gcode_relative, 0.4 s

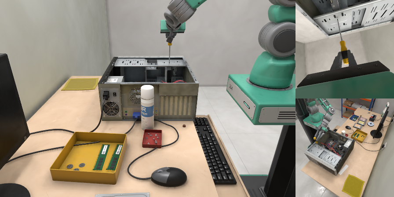R 417 -360 312, -1 -89 -46, 100 0 0, 21. Camera 520 797 497, 1 -90 -43, -100 -1 -1

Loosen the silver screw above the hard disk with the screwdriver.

G91 G1 X1.2 Y-0.1 Z-5.4 A0.0 B0.0 C0.0 S0.0
